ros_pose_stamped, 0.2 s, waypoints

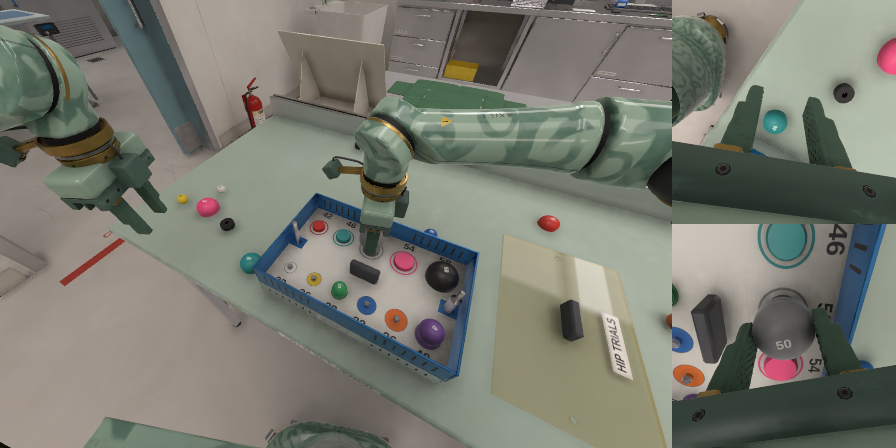R 484 -18 85, 0 0 -100, 100 -7 1, 48. L 411 353 162, 1 0 -100, 100 8 1, 36. Base. Camera 192 11 456, 64 9 -76, 14 -99 0
right_pose: {position: {x: 0.4844, y: -0.0183, z: 0.0852}, orientation: {x: 0.731, y: 0.682, z: 0.000, w: 0.004}}
right_gripper: {position: 0.0481}
left_pose: {position: {x: 0.4110, y: 0.3530, z: 0.1622}, orientation: {x: 0.679, y: 0.734, z: 0.002, w: 0.004}}
left_gripper: {position: 0.0360}
base: {forward: 0.0000, left: 0.0000, turn_left: 0.000}

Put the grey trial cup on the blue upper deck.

right_pose: {position: {x: 0.4832, y: -0.0204, z: 0.0736}, orientation: {x: 0.731, y: 0.682, z: 0.000, w: 0.004}}
right_gripper: {position: 0.0383}
left_pose: {position: {x: 0.4108, y: 0.3530, z: 0.1622}, orientation: {x: 0.679, y: 0.734, z: 0.002, w: 0.004}}
base: {forward: 0.0001, left: 0.0000, turn_left: 0.000}
